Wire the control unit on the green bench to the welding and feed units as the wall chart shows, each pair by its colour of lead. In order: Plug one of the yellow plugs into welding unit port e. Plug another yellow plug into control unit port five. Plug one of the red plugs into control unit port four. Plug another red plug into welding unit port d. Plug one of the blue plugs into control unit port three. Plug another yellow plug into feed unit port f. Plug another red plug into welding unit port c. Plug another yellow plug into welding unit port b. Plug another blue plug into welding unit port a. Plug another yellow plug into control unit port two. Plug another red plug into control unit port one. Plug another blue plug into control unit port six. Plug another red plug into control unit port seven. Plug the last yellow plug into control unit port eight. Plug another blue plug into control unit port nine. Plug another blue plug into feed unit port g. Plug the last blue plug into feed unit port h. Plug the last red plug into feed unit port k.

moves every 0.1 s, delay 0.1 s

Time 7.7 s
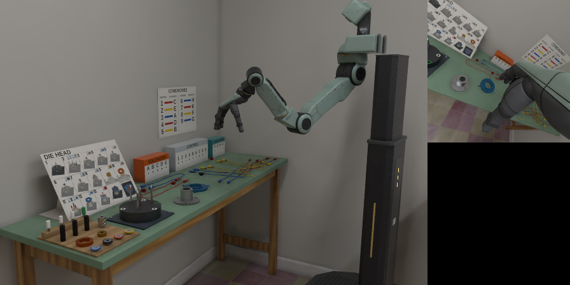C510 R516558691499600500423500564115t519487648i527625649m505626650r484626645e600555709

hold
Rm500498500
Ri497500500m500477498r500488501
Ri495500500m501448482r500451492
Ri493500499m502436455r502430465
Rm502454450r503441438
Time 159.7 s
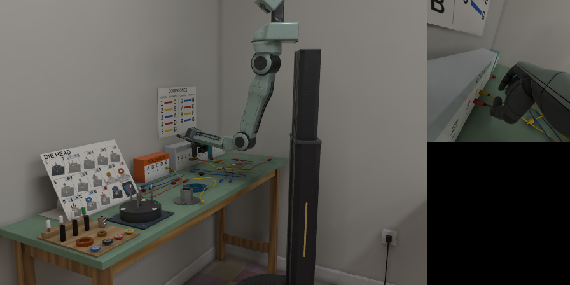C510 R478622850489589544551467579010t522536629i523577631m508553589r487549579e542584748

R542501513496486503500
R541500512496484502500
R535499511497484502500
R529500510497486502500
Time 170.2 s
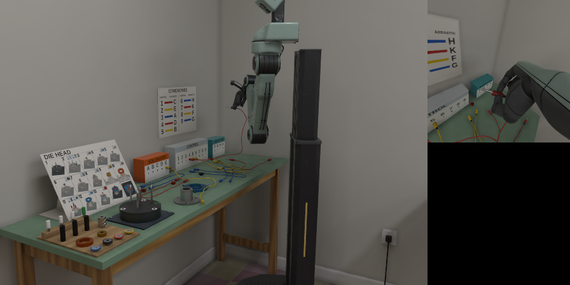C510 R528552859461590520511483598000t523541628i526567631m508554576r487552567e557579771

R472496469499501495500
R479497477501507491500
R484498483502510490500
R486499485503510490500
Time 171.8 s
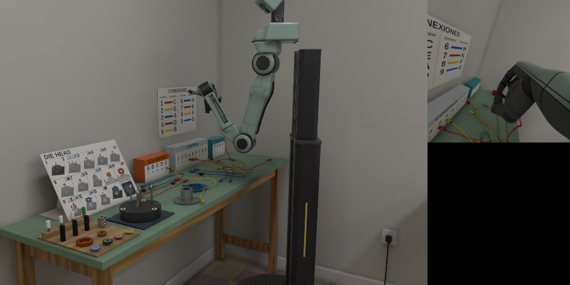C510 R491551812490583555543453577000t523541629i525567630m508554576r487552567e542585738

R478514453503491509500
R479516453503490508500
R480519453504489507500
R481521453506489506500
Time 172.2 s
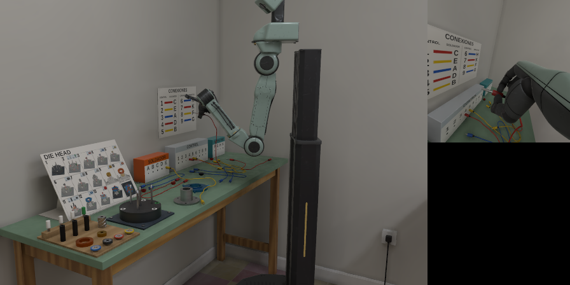C510 R481556791472576558538453580000t523541629i525567630m508554576r487552567e555587732

R481521454505491505500
R481521454502492504500
R480523456498491503500
R478527458495491503500
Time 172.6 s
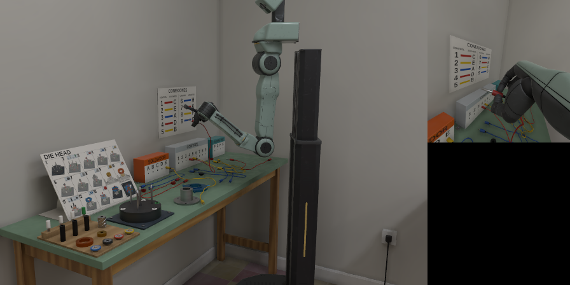C510 R472565770458569559531450581000t523541629i525567630m508554576r487552567e561587732

R477533466492493503500
R477539476490495502500
R478545491489498500500
R480548505489502498500
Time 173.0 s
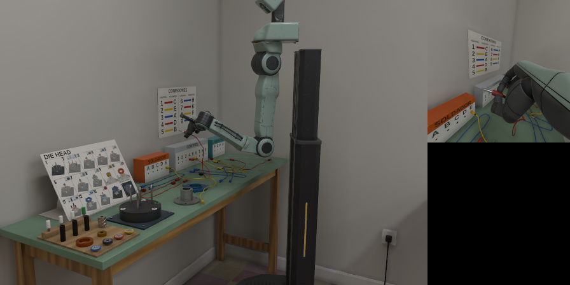C510 R462580756451573548526460588000t523541629i525567630m508554576r487552567e559587731

R482548516489506497500
R485546524491509495500
R486544528493512493500
R486543529494514492500
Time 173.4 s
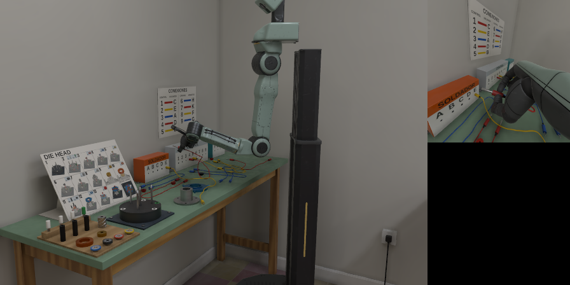C510 R455601764460581543533470589000t523541629i525567630m508554576r487552567e551586730

R486542529495514492500
R486540527497513493500
R486535523498511494500
R487530520499510494500
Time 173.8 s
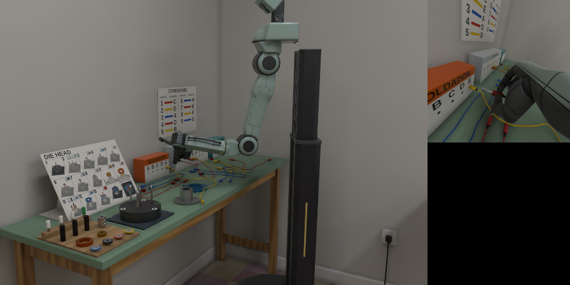C510 R449620776478587545547470583000t523541629i525567630m508554576r487552567e534583731

R487525515500508495500
R488520510500506496500
R491512506
hold
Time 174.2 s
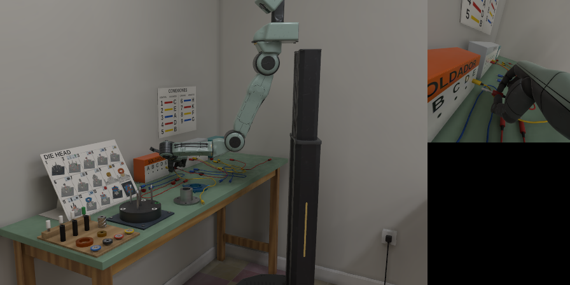C510 R444630782489588547554466577000t523541629i525567630m508554576r487552567e521578732

R501500500
R501499500500500500500
R500500500
hold
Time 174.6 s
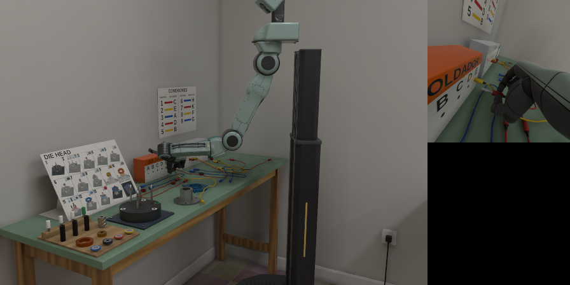C510 R444631782489588547554466577000t523541629i525567630m508554576r487552567e521578732

hold
hold
R499500501
R491502506499500499500
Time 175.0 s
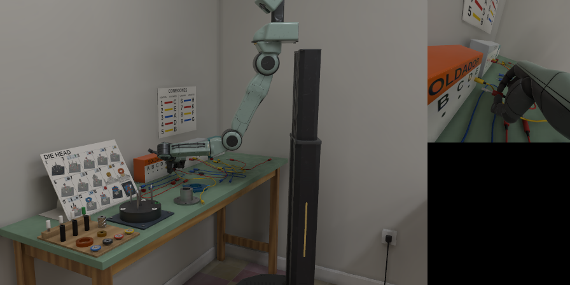C510 R443631782489588547554466577000t523541629i525567630m508554576r487552567e521578732

R483505510
R483504509499499499500
R489501506499499499500
R494499504
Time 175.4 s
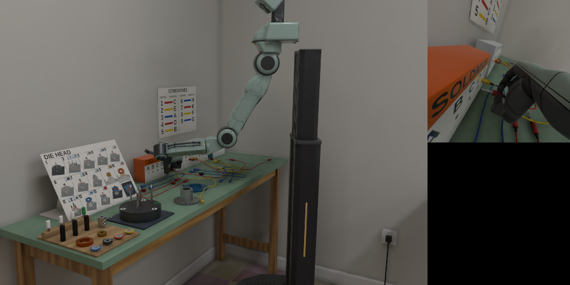C510 R437633785491589545553466578000t523541629i525567630m508554576r487552567e514575733

R496499502
R496500502
R495500502
hold
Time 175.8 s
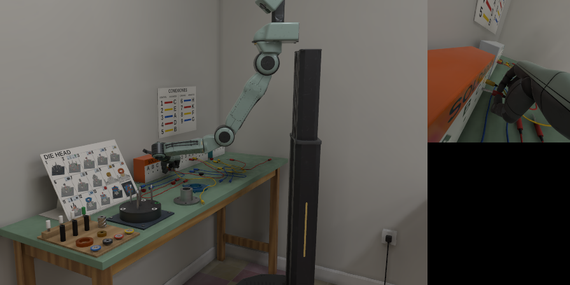C510 R435632787491589545553466578000t523541629i525567630m508554576r487552567e511573734

hold
hold
hold
R500500500
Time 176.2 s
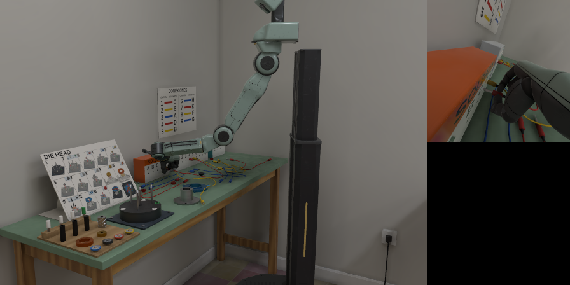C510 R435632787490589545553466578000t524541629i525567630m508554576r487552567e511573734

R498500501t500515493i502486491m500500501r500500502
R495500503t502523487i504479485m500500502
R493500504t502525485i503477483m500500501r500500501
R491500504t503526485i503475482
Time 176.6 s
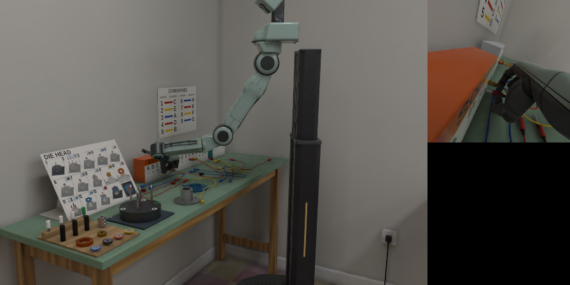C510 R434632788491589545553466578000t522542629i526567630m508554577r487552569e509572734

R490499505m500500499r500500499
R490499505
R491499506
R489498507
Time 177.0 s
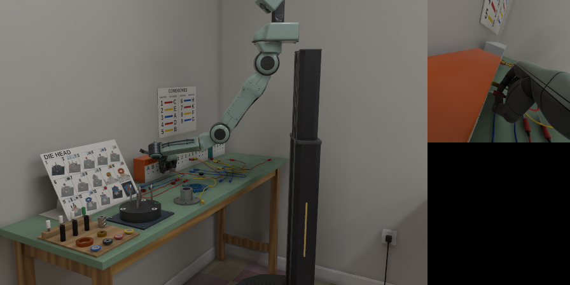C510 R431633789491589545553466578000t521543628i525567631m508554576r487552568e506570735

R487498507
R485499508
R487499508
hold
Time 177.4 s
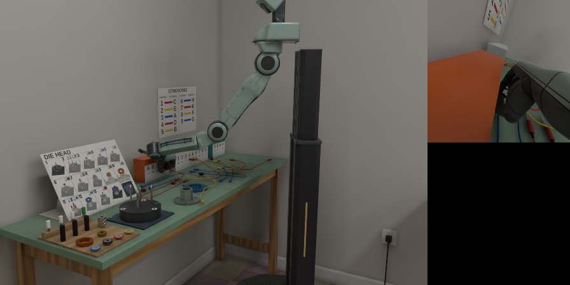C510 R428632790491589545553466578000t519543628i524568631m508554576r487552568e502567735

hold
R496499503
R500499501
R502499500
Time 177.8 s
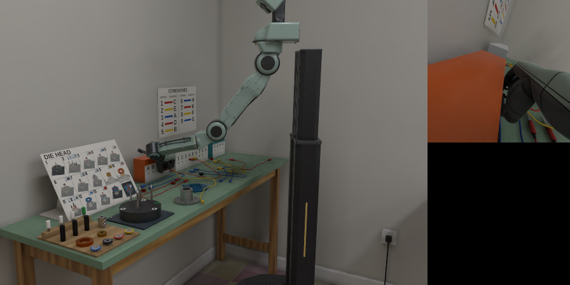C510 R428632790490589545553466578000t519543628i524567631m508554576r487552568e503568735

R503499499
R503499499500500499500
hold
hold
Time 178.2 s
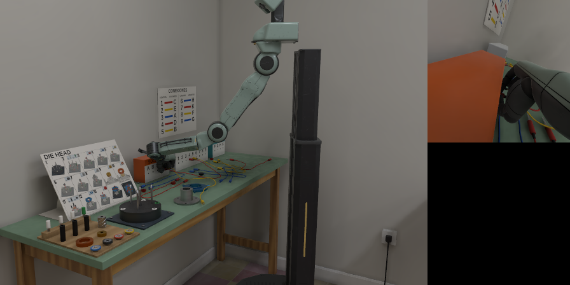C510 R429632790490589545552466578000t520543628i525567631m508554576r487552568e504569735

R501500500
R500500501t504520489i504481488
Rt501507497i501493497
Rt500499500i500499500
